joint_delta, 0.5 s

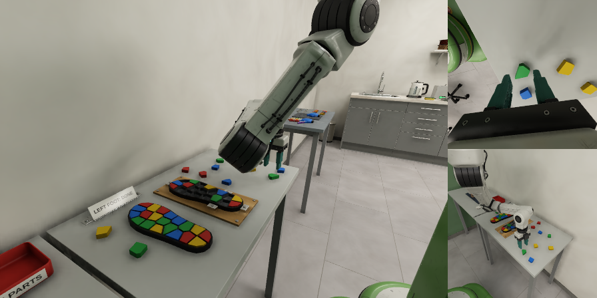R joints -52 42 119 130 -39 -97 17, 483 -187 68, -3 -11 -99, 98 -21 -1, 42. Torso joints 530. Base. Camera 361 640 414, 35 -88 -33, -92 -38 3

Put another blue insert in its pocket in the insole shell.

R727317340369641379357500
